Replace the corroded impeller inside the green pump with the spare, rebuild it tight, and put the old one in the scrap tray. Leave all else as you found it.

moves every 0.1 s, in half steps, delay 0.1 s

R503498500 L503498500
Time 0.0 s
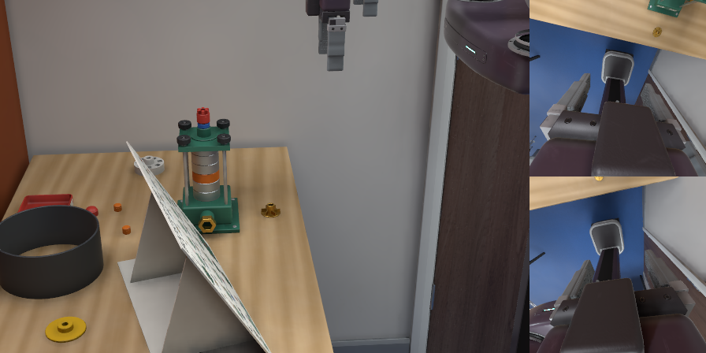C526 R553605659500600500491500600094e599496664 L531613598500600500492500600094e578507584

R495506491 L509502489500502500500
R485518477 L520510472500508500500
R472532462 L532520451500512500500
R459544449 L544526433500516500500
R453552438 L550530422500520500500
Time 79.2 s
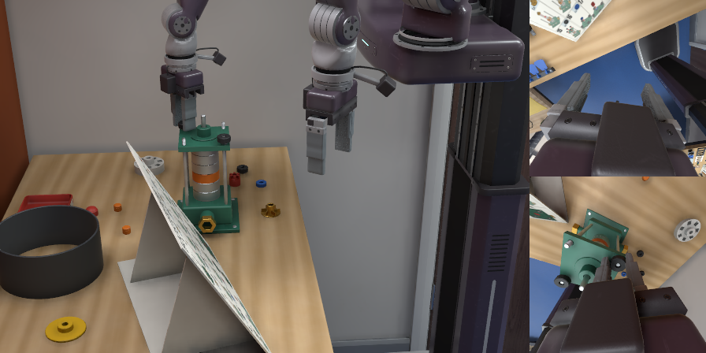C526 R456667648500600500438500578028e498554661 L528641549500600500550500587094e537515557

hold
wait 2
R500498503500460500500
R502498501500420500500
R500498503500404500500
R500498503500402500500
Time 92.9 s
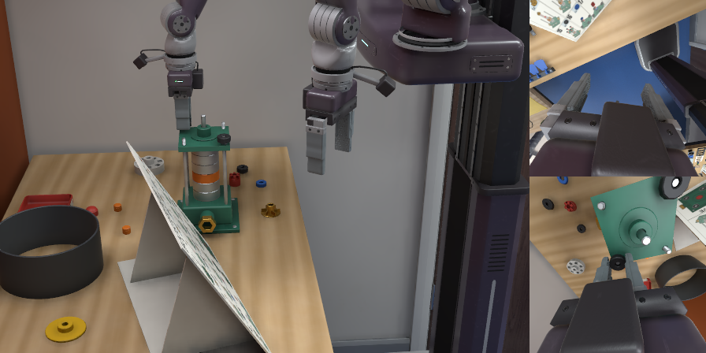C526 R456666648500600501504501400028e498554660 L527641549500600500550500587094e537515557

hold
R502498501500546500510
R502498501498590499509
R502498501499610502500
R502500501499610502500
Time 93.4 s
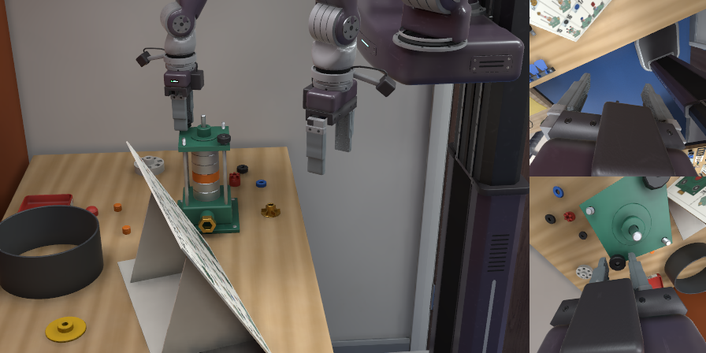C526 R456666648501600500463500407037e498554661 L528641549500600500550500587094e537515557

R502498501500612500500
R503498503498612499500
R503498503498610499500
R503498503500610500500
R502498501500610500500
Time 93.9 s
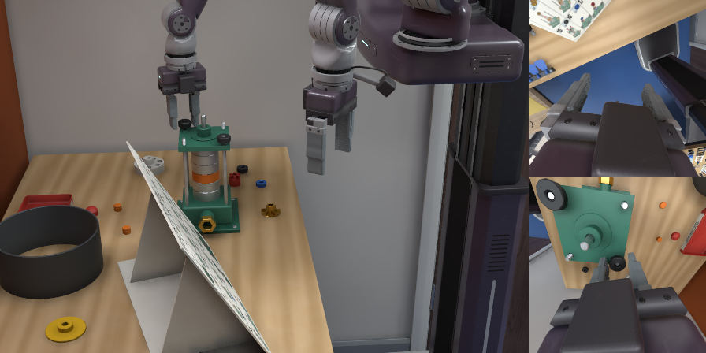C526 R456666648500600500401500484037e498553661 L527641549500600500550500587094e537515557

R502498501500610500500
R502500501498612499500
R502500501498612499500
R500498503500610500500
R503498503500610500500
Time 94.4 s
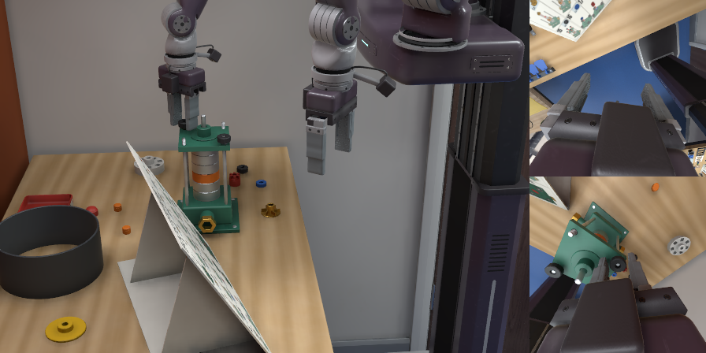C526 R456666648500600500435500576037e498554661 L528641549500600500550500587094e537515557

R503498503498612499500
R502498501498612499500
R502498501500610500500
R502498501500610500500
R502498501500612500500
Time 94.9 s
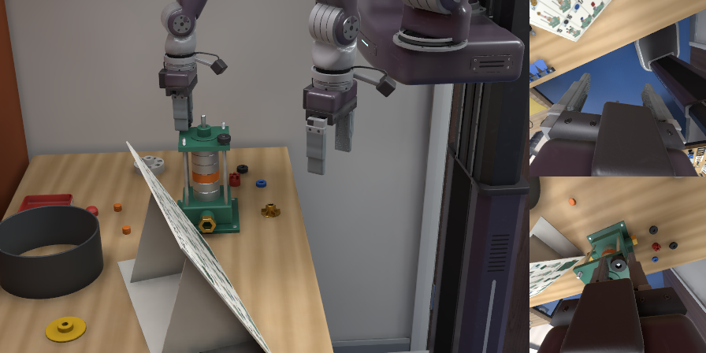C526 R456666648500600500532500595037e498554661 L528641549500600500550500587094e537515557

R503498503498612499500
R503498503500610500500
R502498501500610500500
R502498501499612502500
R502498501499612502500e506506502 Le498500499
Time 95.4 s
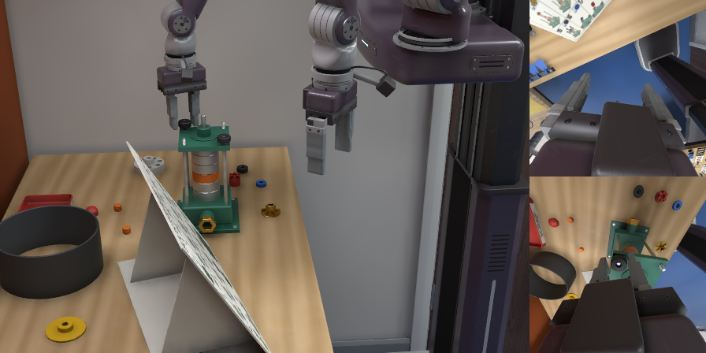C526 R456666648500600500598500522037e498554661 L528641549500600500550500587094e537515557

R503498503500612500500
R503498503500610500500
R502498501500610500500
R502498501500596500463
R500498503500520500500
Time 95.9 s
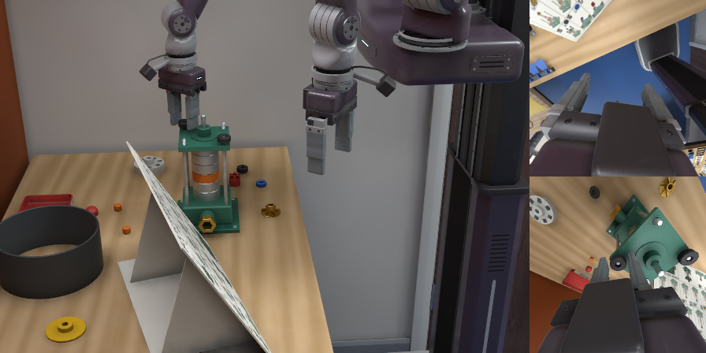C526 R456666648500600500570500428036e498554661 L528641549500600500550500587094e537515557

R500498503499436502500
R500498503499396502500
R500498503500386500500
R500498503500388500500
R500498503500388500500
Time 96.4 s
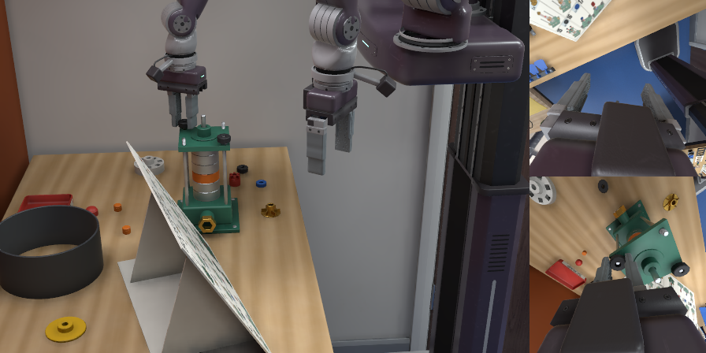C526 R457666648500600500599500483027e498554661 L528641549500600500550500587094e537515557

R500498503500388503500
R500498503500388503500
R499498502499386502500
R497498503499386502500
R497498503500388503500
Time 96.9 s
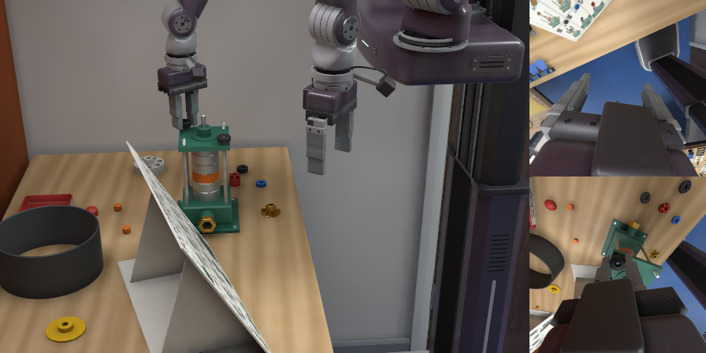C526 R457666648501600500565500576027e498554661 L528641549500600500550500587094e537515557

R497498503500388503500
R499498502499386502500
R497498500499388502500
R497498500499388502500
R497498500499388502500
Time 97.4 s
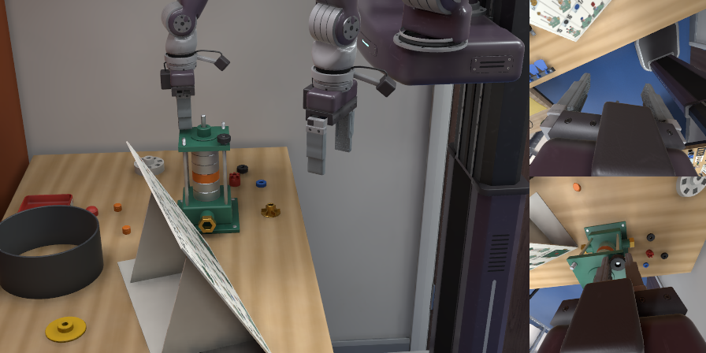C526 R457666648501600500469500595027e498554661 L528641549500600500550500587094e537515557

R497498500499388502500
R497498500499388502500
R498498499499388502500
R498498499499388502500
R498498499499388502500
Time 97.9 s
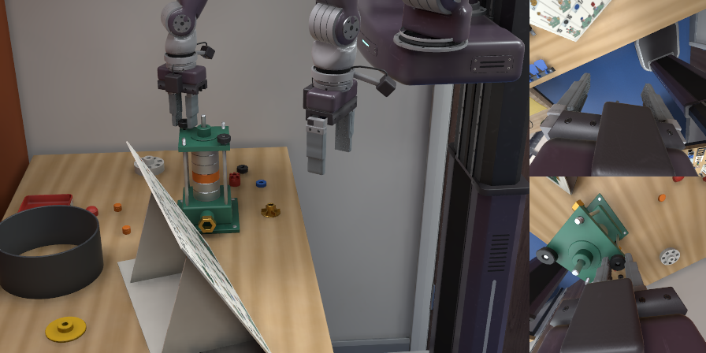C526 R457666648501600501402501522027e498554661 L528641549500600500550500587094e537515557

R500498500499390502500
R500498500499388502500
R500498500499388502500
R500498500499390502500
R500498500499388502500
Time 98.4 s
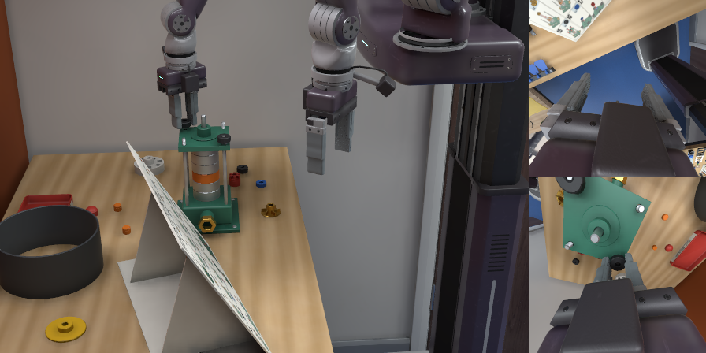C526 R456666648500600501431501427027e498554661 L528641549500600500550500587094e537515557

R500498500499390502500
R500498500499402502510
R502498501499470502500
R502500501498544499500
R503500503498580499500
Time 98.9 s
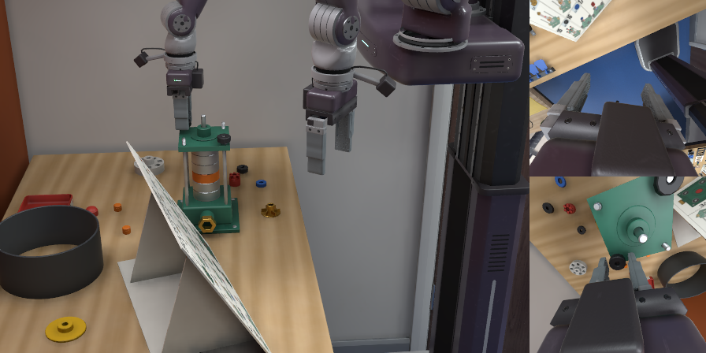C526 R456666648500600500487500401037e498554661 L527641549500600500550500587094e537515557

R503498503500590500500
R503498503500590500500
R504498501500576500463
R502498501500516500500
R500498500500450500500
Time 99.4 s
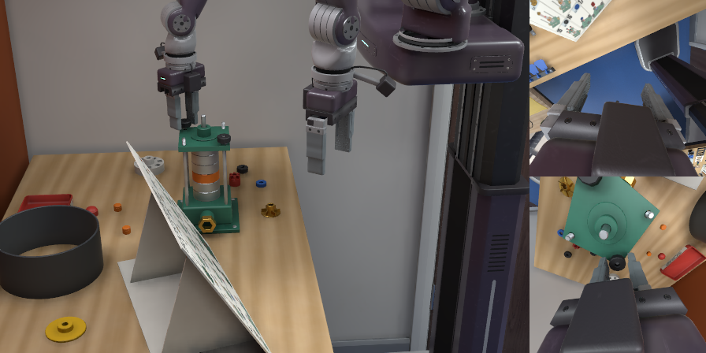C526 R456666648500600500425500434028e498554661 L528641549500600500550500587094e537515557

R500498500499416502500
R502498501499410502500
R502498501500410500500
R502498501500418500500
R502492501500448500500
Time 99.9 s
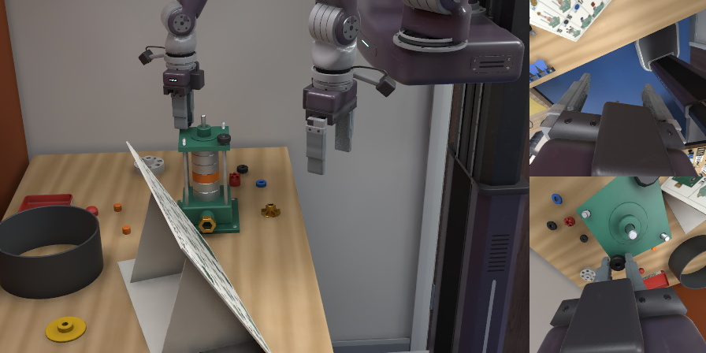C526 R456666648501600500489501401027e498554661 L527641549500600500550500587094e537515557

R502486501
R502488501
R502494501499500502500
hold
hold
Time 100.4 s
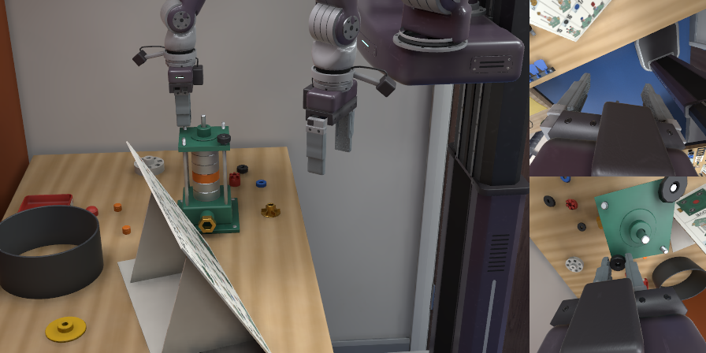C526 R456664648500600500505500400027e498552661 L528641549500600500550500587094e537515557

R503478503500504500500
R505460504500506500500
R516458508500514500500
R533466514501522498500
R561484524501530498500
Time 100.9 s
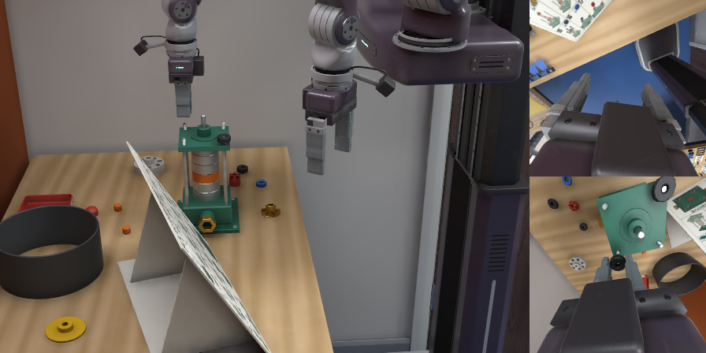C526 R458657649500600500497500400027e502544662 L527641549500600500550500587094e537515557

R583504531500534500500
R592520536500536500500
R592528536500538497500
R584542533500538497500
R571556527500538500500
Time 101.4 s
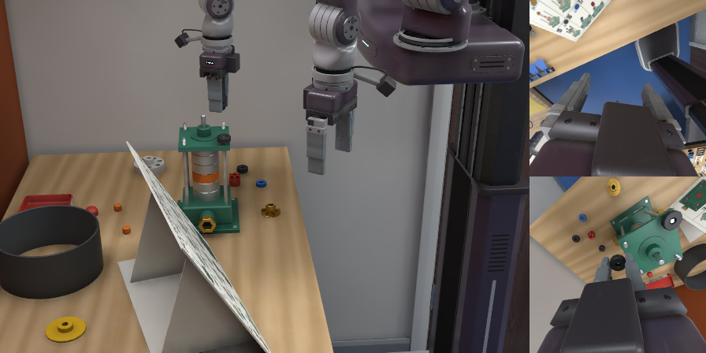C526 R480661656500600500465500406027e507540665 L528641549500600500550500587094e537515557

R556572523500536500500
R546586520500536500500
R537594515500536500500e491584498 Le498500499
R534598512500536500500e502592501 Le497500497
R531598512499538502500
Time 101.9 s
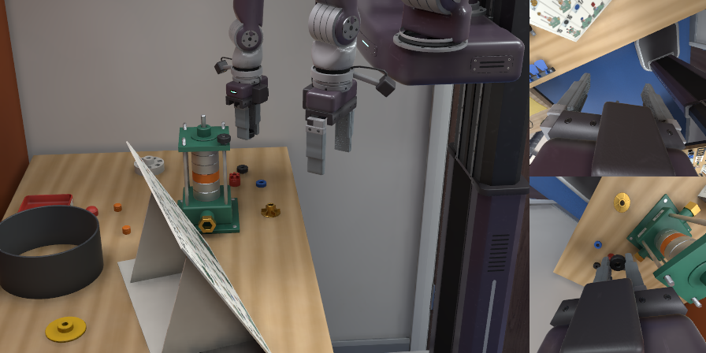C526 R493683661501600500436501423027e505559665 L527641549500600500550500587094e536515556

R528600510500538503500
R522600508500536503500e510600503 Le497500497
R515596507499534502500
R509580505499528502500
R503558503499520502500
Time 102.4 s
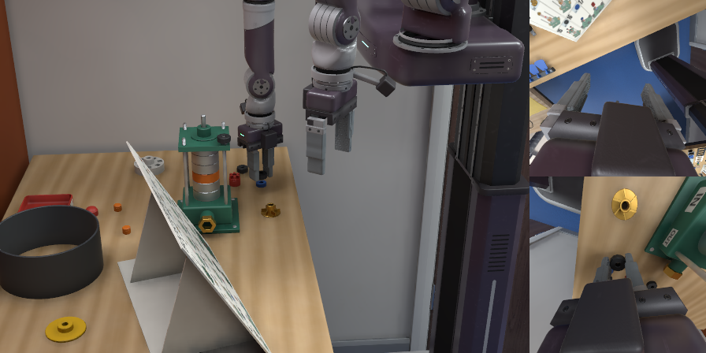C526 R499709663501600500414501449027e507584666 L527641549500600500550500587094e536515556

R500536500
R500522500499504502500
R500510500
hold
hold
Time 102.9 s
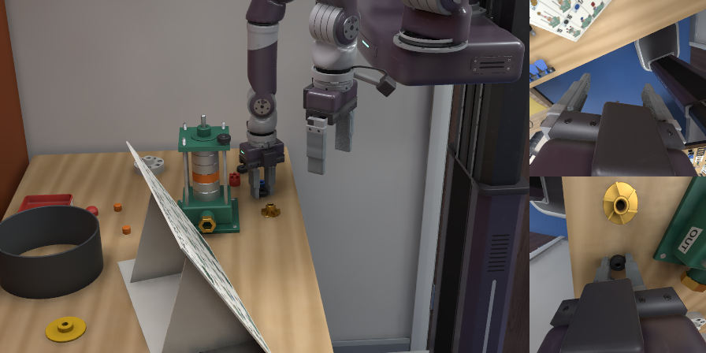C526 R499716663500600500411500455027e508590666 L528641549500600500550500587094e536515556

hold
R500500500
hold
hold
R502500501
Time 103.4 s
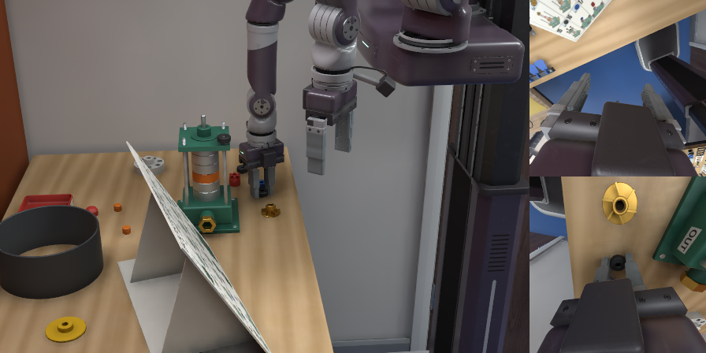C526 R499716663500600500411500455027e508590666 L527641549500600500550500587094e536515556

R502498501
hold
hold
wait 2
R502498501500500500514
hold
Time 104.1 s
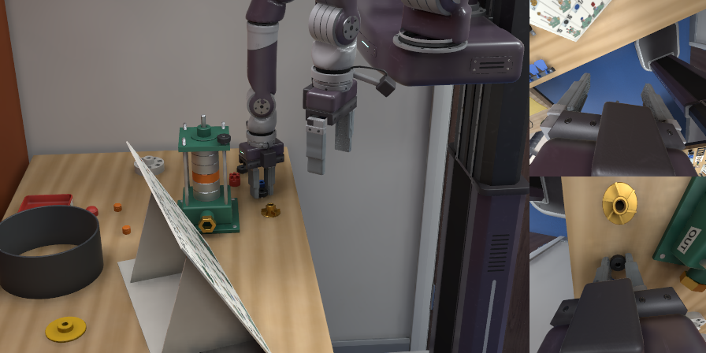C526 R499716663500600500411500455027e508589666 L528641549500600500550500587094e536515556

hold
hold
R503488503
R503468503500504500500
R502444501500512500500
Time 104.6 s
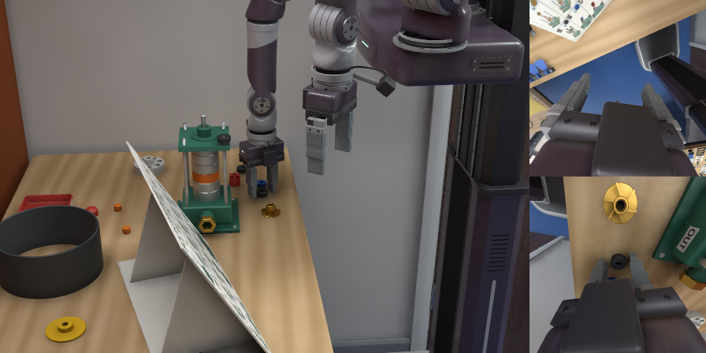C526 R499713663500600500410500456041e508586666 L527641549500600500550500587094e536515556

R502424501500524500500
R502410501500534500500
R504404501500538500500
R503404500501536498500
R503406500500536497500
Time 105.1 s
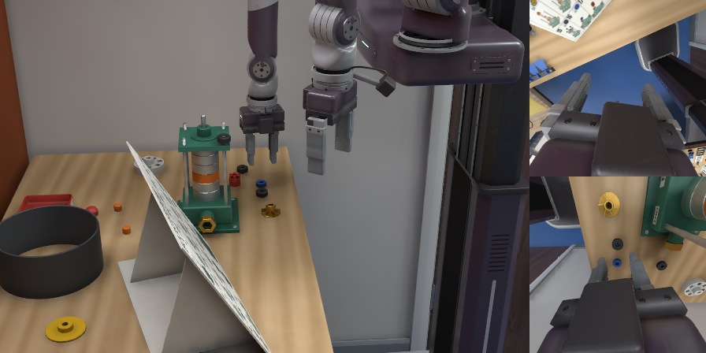C526 R499690663499600500402499483041e508563666 L528641549500600500550500587094e536515556

R498408496498538499500
R494418488498538499500
R489428476500538497500
R482438462500538497500
R479454459501532498500
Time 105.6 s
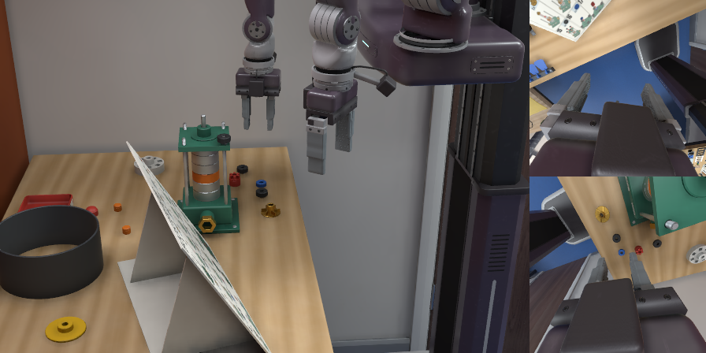C526 R496669658500600499402500517041e506542662 L528641549500600500550500587094e536515556

R482472465501524498500e468472463 Le502500501
R484484472500518500500
R486488473498514499500
R489488476498514499500
R483486468500518500500
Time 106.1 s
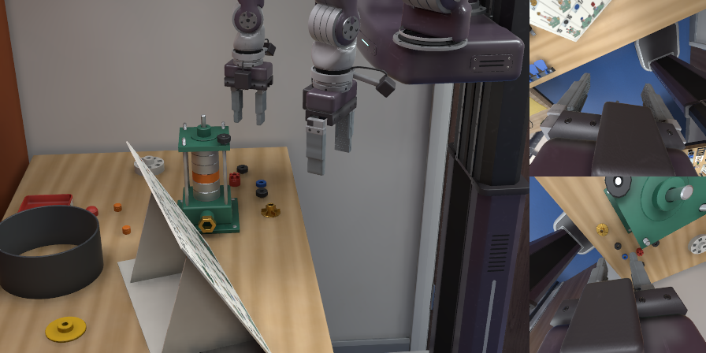C526 R491664650500600499406501534041e502538655 L528641549500600500550500587094e536515556

R469482446502526501500
R459480427503534500500
R455478422500536500500
R463482431499532502500
R474486453499524502500
